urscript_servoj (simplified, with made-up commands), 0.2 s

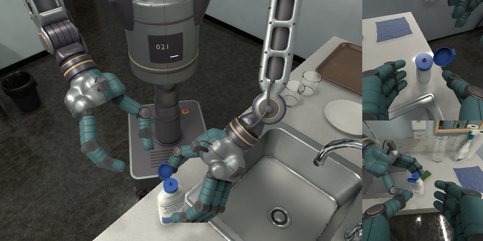R joints 14 36 0 121 127 24 -87, 778 -162 1165, 65 42 -64, 54 -84 0, 72, tips 0 -51 232, 37 49 235, 0 49 235, -37 49 235. L joints 2 64 -3 78 -129 -37 150, 858 -47 1045, 21 -69 -70, -96 -29 0, 113, tips 0 77 232, 37 -65 235, 0 -65 235, -37 -65 235. Torso joints 313. Camera 1245 -93 1782, -67 10 -74, 15 99 0
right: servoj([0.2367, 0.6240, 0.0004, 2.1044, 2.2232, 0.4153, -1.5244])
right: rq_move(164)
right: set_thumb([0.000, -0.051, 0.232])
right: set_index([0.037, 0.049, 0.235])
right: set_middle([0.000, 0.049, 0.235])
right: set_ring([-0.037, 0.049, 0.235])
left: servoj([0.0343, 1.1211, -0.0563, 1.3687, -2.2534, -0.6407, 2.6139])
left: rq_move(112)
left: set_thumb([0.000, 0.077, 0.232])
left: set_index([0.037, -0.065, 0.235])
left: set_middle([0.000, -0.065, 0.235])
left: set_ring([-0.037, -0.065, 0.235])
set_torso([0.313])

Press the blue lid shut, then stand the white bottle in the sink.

right: servoj([0.2069, 0.6699, -0.0241, 2.0767, 2.2666, 0.4329, -1.5522])
right: set_thumb([0.000, -0.052, 0.232])
right: set_index([0.037, 0.048, 0.235])
right: set_middle([0.000, 0.048, 0.235])
right: set_ring([-0.037, 0.048, 0.235])
left: servoj([0.0297, 1.1302, -0.0505, 1.3686, -2.2397, -0.6238, 2.6059])
left: rq_move(137)
left: set_thumb([0.000, 0.067, 0.232])
left: set_index([0.037, -0.053, 0.235])
left: set_middle([0.000, -0.053, 0.235])
left: set_ring([-0.037, -0.053, 0.235])
